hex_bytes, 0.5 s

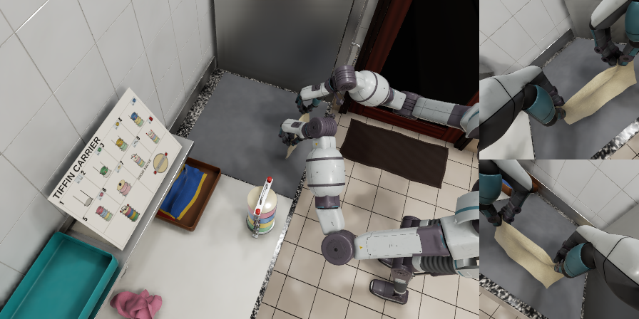R 306 1390 1092, -3 100 1, -97 -3 25, 0, tips 21 54 153, 30 72 154, 6 68 154. L 220 1393 927, -4 100 2, 82 4 -57, 0, tips 21 -40 153, 31 -56 153, 7 -55 151. Base. Camera 1519, 0 86 51, 100 0 0

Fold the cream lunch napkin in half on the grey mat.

7B19969A77E47FB800FF48008008008008008008008008007BE66C99C81C7F4800FF7800800800800800800800800800800800800
